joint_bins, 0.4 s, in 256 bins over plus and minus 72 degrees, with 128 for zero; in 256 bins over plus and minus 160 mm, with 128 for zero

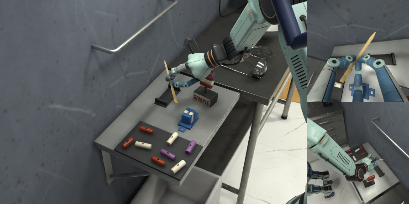R joints 33 35 104 91 51 8, 569 -171 951, 71 41 -57, -12 -73 -67, 5, tips 0 -14 147, 7 5 146, -7 5 147. Torso joints 263. Base. Camera -53 632 1718, 50 -57 -65, -77 -64 -4

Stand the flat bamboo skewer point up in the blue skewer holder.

131 129 150 166 154 59 0 128 128 128 128 128 128 128 128 128 128 128 128 128
